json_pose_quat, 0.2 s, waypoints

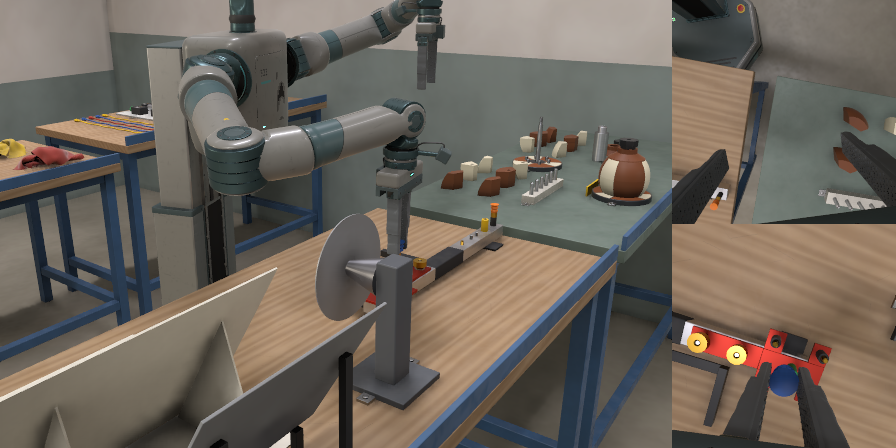R 539 -339 142, -1 -1 -100, -16 -99 1, 29. L 447 377 370, 0 0 -100, 0 100 0, 128. Base. Camera 830 -1604 648, -30 89 -33, 95 31 -1
{"right": {"position": [0.539, -0.339, 0.142], "rotation": [0.004, 0.997, -0.079, -0.005], "gripper": 0.029}, "left": {"position": [0.447, 0.377, 0.370], "rotation": [0.001, 0.000, -1.000, 0.000], "gripper": 0.128}, "base": [0.000, 0.000, 0.000]}

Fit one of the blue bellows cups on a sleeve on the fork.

{"right": {"position": [0.552, -0.326, 0.127], "rotation": [0.002, 0.997, -0.079, -0.001], "gripper": 0.001}}
